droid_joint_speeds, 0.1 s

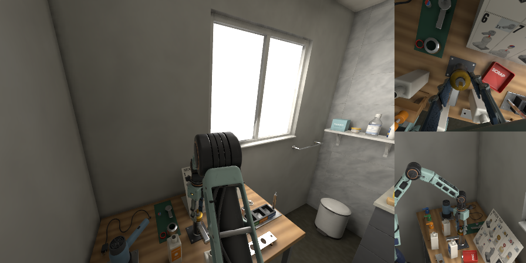R joints 9 32 -4 97 3 51 130, 530 -104 132, 0 1 -100, 57 -82 0, 52. Torso joints 402. Base. Camera 7 101 728, 90 -35 -26, -36 -93 0

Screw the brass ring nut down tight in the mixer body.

[0.00, 0.00, 0.00, 0.00, 0.00, 0.00, 0.00, 0.51, 0.000, 0.000, 0.000, 0.00]
